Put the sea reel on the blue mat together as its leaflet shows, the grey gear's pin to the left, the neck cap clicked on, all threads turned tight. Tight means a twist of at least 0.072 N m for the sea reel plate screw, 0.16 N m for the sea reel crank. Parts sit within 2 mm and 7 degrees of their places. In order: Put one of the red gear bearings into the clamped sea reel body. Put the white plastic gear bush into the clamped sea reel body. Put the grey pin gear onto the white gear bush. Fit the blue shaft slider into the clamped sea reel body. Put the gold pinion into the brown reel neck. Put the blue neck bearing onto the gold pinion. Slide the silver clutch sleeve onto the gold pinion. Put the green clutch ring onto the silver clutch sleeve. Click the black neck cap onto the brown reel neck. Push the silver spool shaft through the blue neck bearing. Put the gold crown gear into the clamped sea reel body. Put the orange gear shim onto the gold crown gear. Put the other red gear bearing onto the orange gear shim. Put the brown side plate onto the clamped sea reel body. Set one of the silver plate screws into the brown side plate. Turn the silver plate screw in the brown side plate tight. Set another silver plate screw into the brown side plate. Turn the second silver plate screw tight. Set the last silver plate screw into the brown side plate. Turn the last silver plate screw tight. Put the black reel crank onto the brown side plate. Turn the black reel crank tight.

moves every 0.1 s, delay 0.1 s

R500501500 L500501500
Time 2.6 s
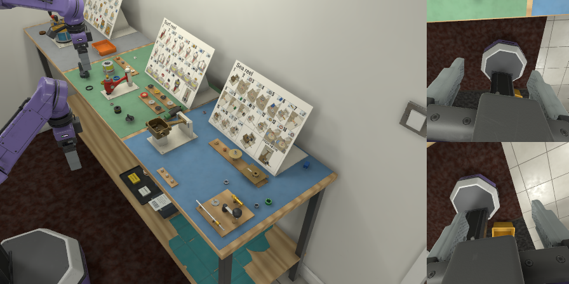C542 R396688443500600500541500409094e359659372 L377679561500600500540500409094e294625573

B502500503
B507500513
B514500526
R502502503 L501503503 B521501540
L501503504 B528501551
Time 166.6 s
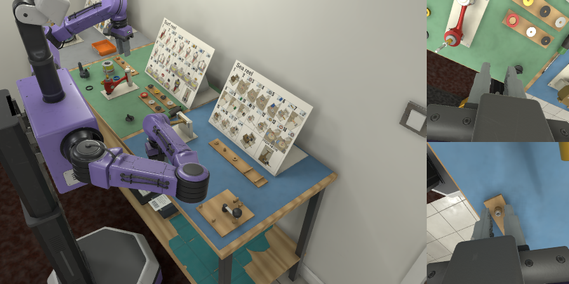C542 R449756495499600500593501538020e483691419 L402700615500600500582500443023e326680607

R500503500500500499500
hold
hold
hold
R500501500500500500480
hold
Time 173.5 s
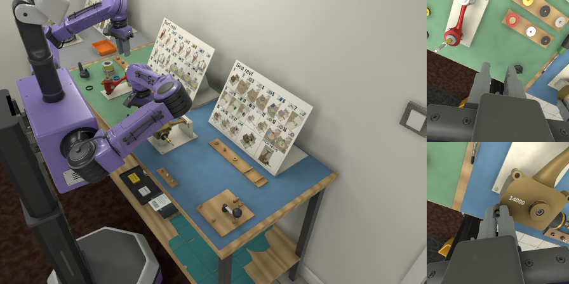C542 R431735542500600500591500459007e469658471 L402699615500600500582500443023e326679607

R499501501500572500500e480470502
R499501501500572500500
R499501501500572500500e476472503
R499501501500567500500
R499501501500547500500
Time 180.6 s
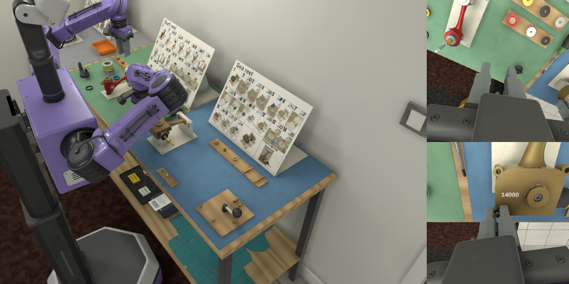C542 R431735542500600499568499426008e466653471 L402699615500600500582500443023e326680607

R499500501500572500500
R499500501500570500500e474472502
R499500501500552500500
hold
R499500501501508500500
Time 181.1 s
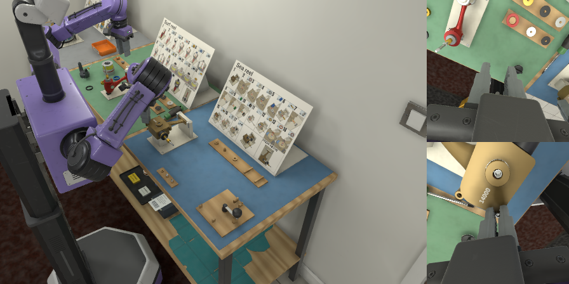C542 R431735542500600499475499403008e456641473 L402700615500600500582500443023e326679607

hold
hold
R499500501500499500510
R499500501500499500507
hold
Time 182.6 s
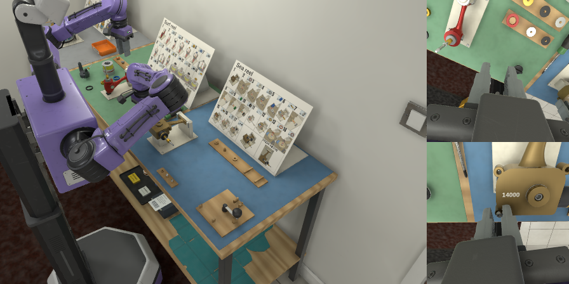C542 R431735542500600500581500441015e466653471 L402700615500600500582500443023e326679607

R500502500500428499500e513530499
R500501500500428500500
R500501500500428500500e511532498
R500501500500428500500
R500502500501428500500e507530499
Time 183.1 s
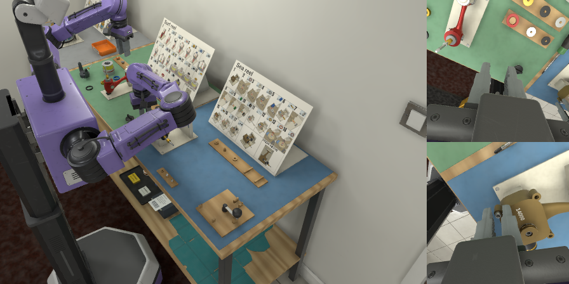C542 R431735542500600500588500547015e472667470 L402700615500600500582500443023e326679607

R500502500501429500500e505530500
R500502499500429500500e504532500
R500501499500429499500
R500501500500428499500e500527501
R500502500501428499500
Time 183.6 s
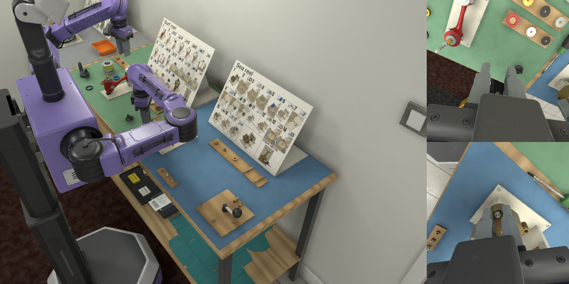C542 R431735542500600500496500600015e475681470 L402700615500600500582500443023e326679607

R500502500500428500500e497530502
R500502499500428500500
R499501500500428500500e494529503
R500501500501429500500
R500501500500429500500e492527503
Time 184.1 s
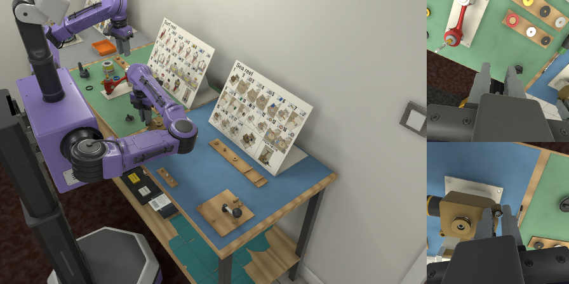C542 R431735542500600500408500539015e474694471 L402700615500600500582500443023e326679607

R500502499500430500500
R500502499500448500500e492520503
R500502500500472500500
hold
hold
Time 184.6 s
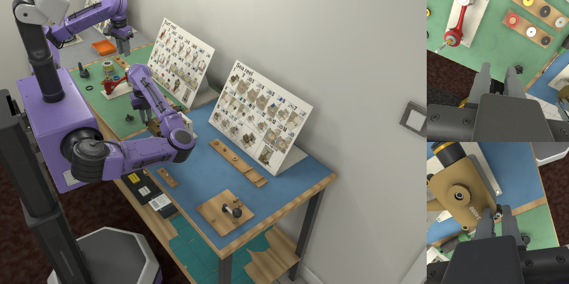C542 R431735542499600500408499461015e470705472 L402700615500600500582500443023e326679607

hold
R500501500501501500485
hold
hold
hold
R501501500499509500500
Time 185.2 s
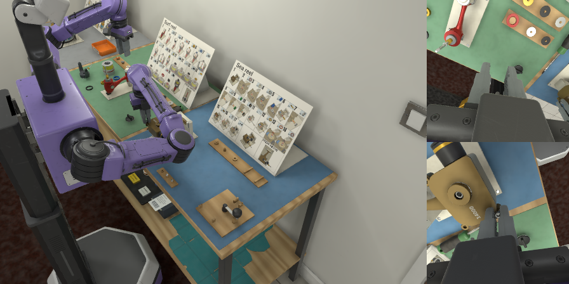C542 R431735542500600500408500462008e470706472 L402700615500600500582500443023e326679607

R500501500499532500500
R500501500500555500500e508475499
R500501500500568499500
R500501500500571500500e508470498
R500501500499572500500e506468500
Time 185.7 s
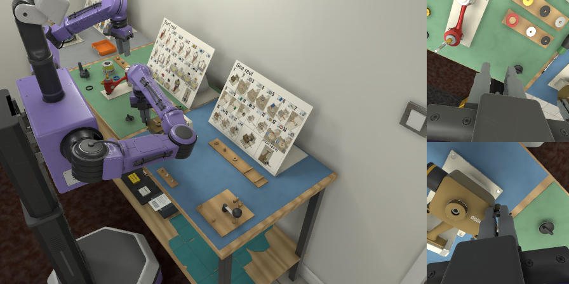C542 R431735542500600500404500526008e473696471 L402699615500600500582500443023e326679607

R500501500499572500500e505469499
R499500500499572500500e503469500
R499500500500572500500
R499500500500572500500e501469499
R499500500500572500500
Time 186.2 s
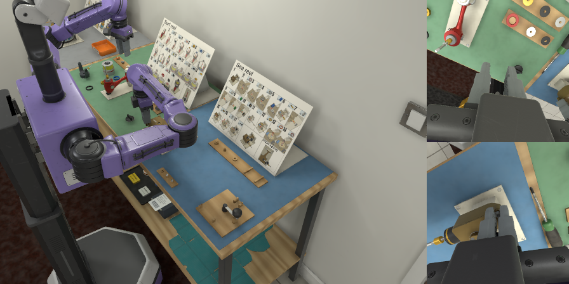C542 R431735542500600500482500598008e475683470 L402699615500600500582500443023e326679607

R499500501500571500500e497470501
R499500501500571500500
R499500501500572500500e494469501
R499500501500572501500
R499500502500572501500e491469501
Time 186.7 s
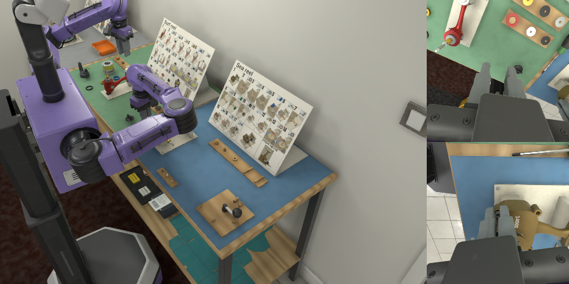C542 R431735542501600500581500559008e473669470 L402699615500600501582501443023e326679607

R499500502500571500500e489468501
R499500502500572500500
R499500502500572500500e485467501
R499500502500572500500e484468501
R499500502500571500500
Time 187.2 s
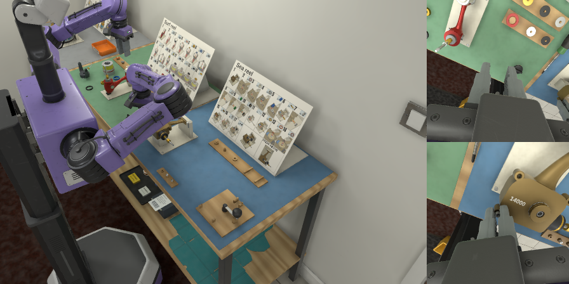C542 R431736542500600499593500463008e468657471 L402699615500600501582501443023e326679607

R500500502500571500500e479468502
R500500502500572500500e476469502
R500500502500572499500e474471502
R500500501500563499500
R500500501500539499500
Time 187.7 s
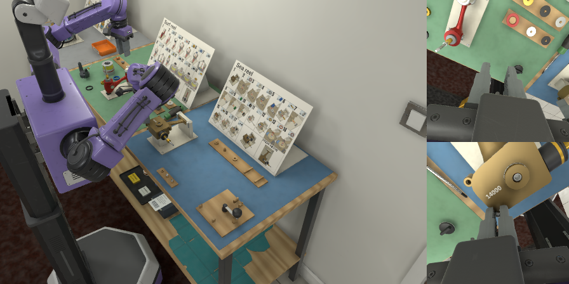C542 R431736542499600499507499400008e459644472 L402700615500600500582500443023e326679607

R500500501501517500500
hold
hold
hold
R500500501500499499510
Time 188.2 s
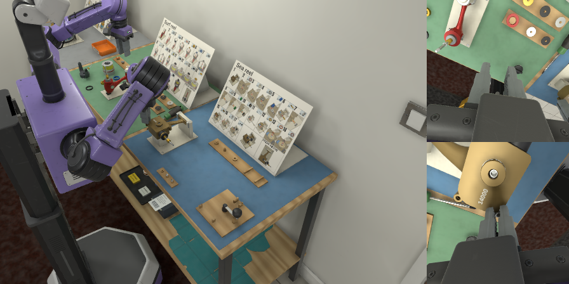C542 R431736542500600500471500404008e455640473 L402699615500600500582500443023e326679607

R500500501500499499507
hold
hold
R500501499500490500500
R500501499500467500500e516513497
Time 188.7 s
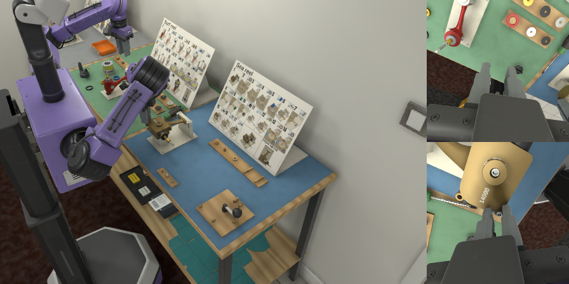C542 R431735542500600500472500404015e454640473 L402700615500600500582500443023e326679607

R500501499500445500500
R500501500500432500500e528529495
R501501500500429500500
R500501500500428500500e524533497
R500501500500428500500
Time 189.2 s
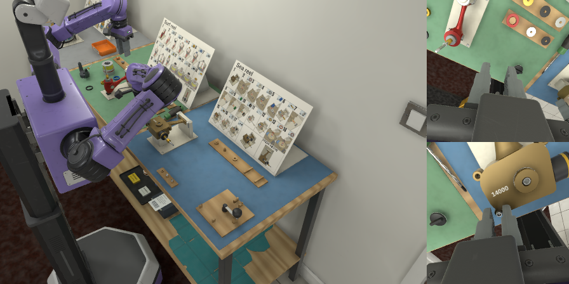C542 R431735542500600500547500412015e463649471 L402700615500600500582500443023e326680607

R500502500500428500500e518531498
R501502500500429499500e515530498
R501502500500429499500
R500502499500429499500e511530498
R500502499500428500500
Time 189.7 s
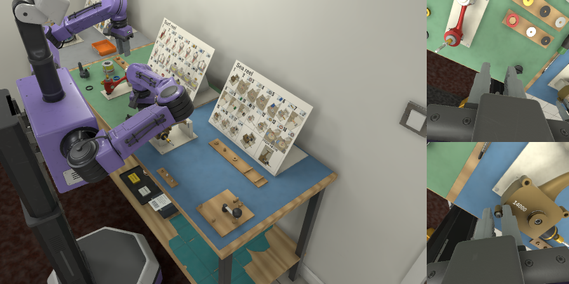C542 R431735542500600500600500504015e471663471 L402700615500600500582500443023e326679607

R500501499500428500500e507531500
R500501500500428500500
R500502500500428500500e503530502
R500502500500428500500e503530500
R500501500501429500500
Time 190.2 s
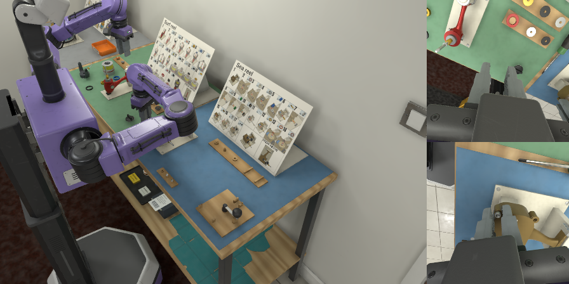C542 R431735542500600500529500596015e475680470 L402700615500600500582500443023e326679607

R500501500501429500500e500529500
R500501500501428499500
R500502500500428499500e496528503
R500501500500428499500e495529502
R500502500500429500500
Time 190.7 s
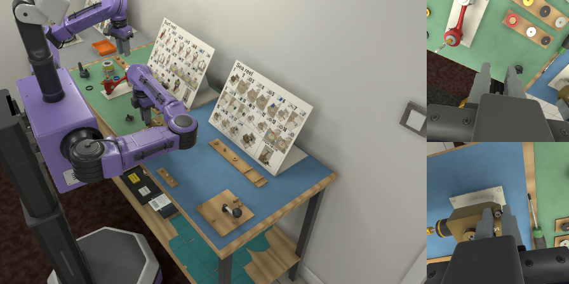C542 R431735542500600500434500575015e474690471 L402700615500600500582500443023e326679607

R500502499500429500500e493527502
R500502499500428500500
R499501500500437500500e491523503
R500501500500460500500
hold
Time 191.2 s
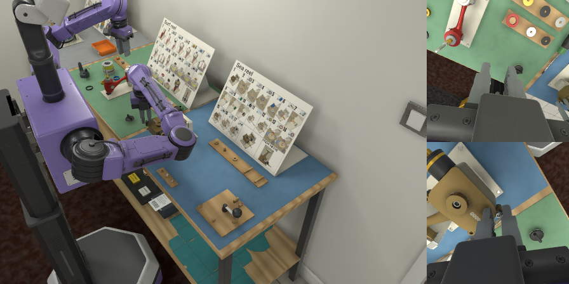C542 R431735542500600500403500476015e471703472 L402700615500600500582500443023e326679607

hold
R500501500
hold
R500501500500500500485
R500501500
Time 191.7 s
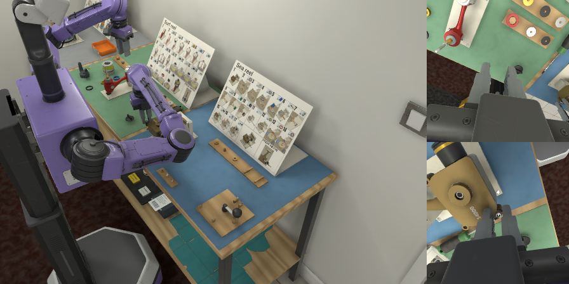C542 R431735542500600500408500462014e470705472 L402700615500600500582500443023e326679607

hold
hold
R500501500500510500500
R500501500500533500500e506485499
R500501500500555500500
R500501500500568500500e509472498
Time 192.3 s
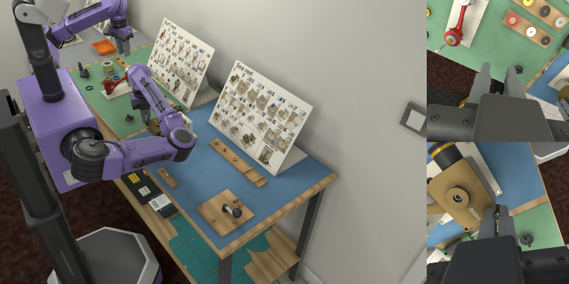C542 R431735542500600500401500484008e472701471 L402700615500600500582500443023e326679607

R500501500500571500500
R500501500500571500500e506470499
R500501500500572500500e505469499
R500501500499572500500
R499501500499572500500e502467499
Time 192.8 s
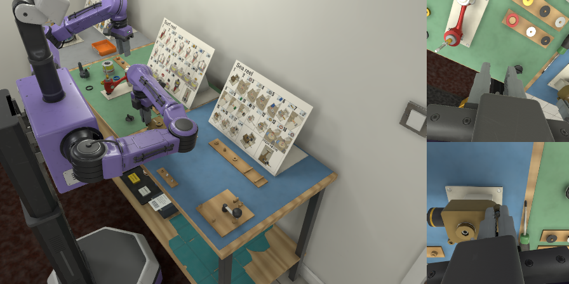C542 R431735542500600501441499581008e475688470 L402700615500600500582500443023e326679607

R499500500499572500500e501468499
R499500501500572500500
R499500501500571500500e497469501
R499500501500571500500
R499500501500571500500e495471500
